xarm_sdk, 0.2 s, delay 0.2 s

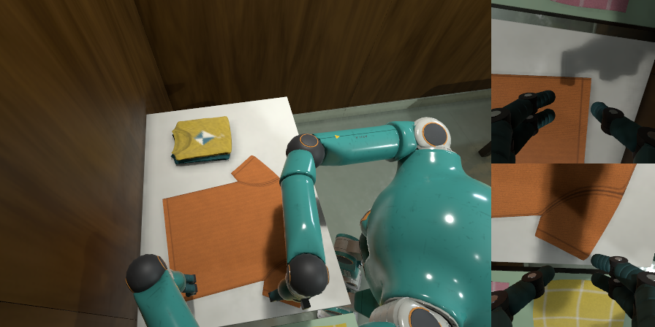R 301 218 888, -1 1 -100, -82 -57 1, 40, tips 0 -29 145, 12 28 146, -12 28 146. L 581 316 867, -1 0 -100, 83 56 -1, 39, tips 0 28 145, 12 -28 147, -12 -28 147. Base. Camera 362 339 1660, 20 -48 -85, -94 -35 -2
right.set_servo_cartesian([301.4, 218.1, 887.8, 179.7, 0.6, -55.4])
right.set_gripper_position(267)
right.move_thumb(0.0, -29.0, 145.2)
right.move_index(11.5, 27.6, 146.4)
right.move_middle(-11.5, 27.6, 146.4)
left.set_servo_cartesian([581.3, 316.4, 867.3, -179.6, -0.4, 124.0])
left.set_gripper_position(263)
left.move_thumb(0.0, 28.4, 145.4)
left.move_index(11.5, -27.6, 147.0)
left.move_middle(-11.5, -27.6, 147.0)
base.move(0.0, 0.0, 0.0)

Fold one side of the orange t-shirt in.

right.set_servo_cartesian([300.8, 216.1, 865.0, 179.6, 0.6, -55.5])
right.set_gripper_position(270)
right.move_thumb(0.0, -29.1, 144.9)
right.move_index(11.5, 28.0, 146.5)
right.move_middle(-11.5, 28.0, 146.5)
left.set_servo_cartesian([580.7, 315.7, 849.4, -179.6, -0.4, 124.0])
left.set_gripper_position(264)
left.move_thumb(0.0, 28.7, 145.4)
left.move_index(11.5, -27.5, 147.1)
left.move_middle(-11.5, -27.5, 147.0)
base.move(-0.1, -0.1, 0.0)
